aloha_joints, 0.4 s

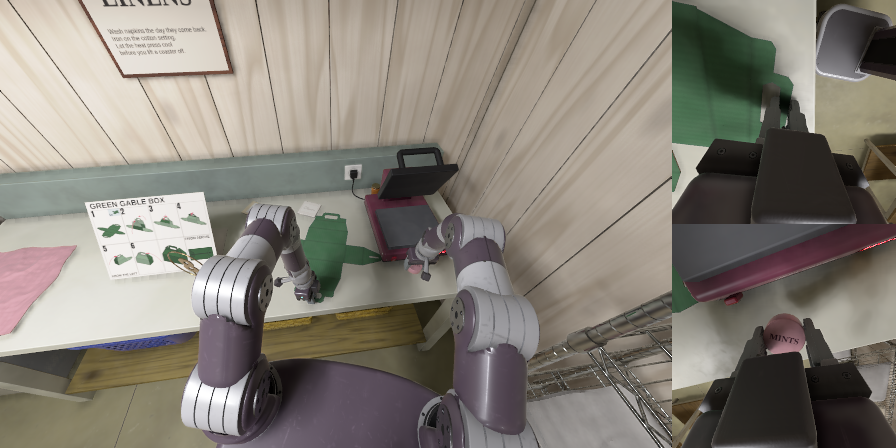R joints 2 58 19 70 7 20 -19, 580 -201 69, 21 3 -98, 18 -98 0, 54. L joints 2 43 47 80 42 12 -133, 411 168 14, 1 -14 -99, -100 1 -1, 15. Torso joints 919. Base. Camera 23 12 868, 67 11 -74, 16 -99 0
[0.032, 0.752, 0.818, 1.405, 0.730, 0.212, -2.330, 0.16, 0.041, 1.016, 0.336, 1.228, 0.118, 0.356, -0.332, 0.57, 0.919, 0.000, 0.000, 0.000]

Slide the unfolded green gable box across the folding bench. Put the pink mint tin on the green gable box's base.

[-0.014, 0.504, 1.198, 1.330, 0.956, 0.172, -2.517, 0.08, -0.045, 0.943, 0.369, 1.308, 0.103, 0.313, -0.280, 0.46, 0.918, 0.000, 0.000, 0.000]
